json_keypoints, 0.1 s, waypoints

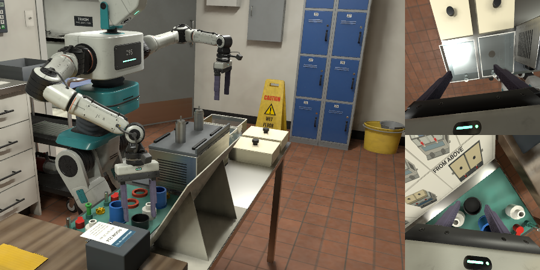R 462 -468 43, 13 -14 -98, -72 -69 0, 75. L 413 423 241, 0 0 -100, -2 -100 0, 128. Base. Camera 1041 -1440 687, -34 88 -32, 93 37 3
{"right": {"points": [446.7, -452.2, 160.4, 496.5, -435.8, 42.5, 428.2, -501.2, 42.5]}, "left": {"points": [412.9, 422.8, 361.3, 411.2, 349.2, 241.1, 414.3, 497.2, 241.6]}, "base": [0.0, 0.0, 0.000]}

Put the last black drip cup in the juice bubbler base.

{"right": {"points": [446.7, -452.6, 143.8, 496.7, -435.9, 26.1, 428.5, -501.3, 25.7]}, "left": {"points": [412.1, 423.0, 361.2, 410.9, 349.5, 240.9, 414.6, 497.5, 241.6]}, "base": [-0.4, 0.0, 0.000]}
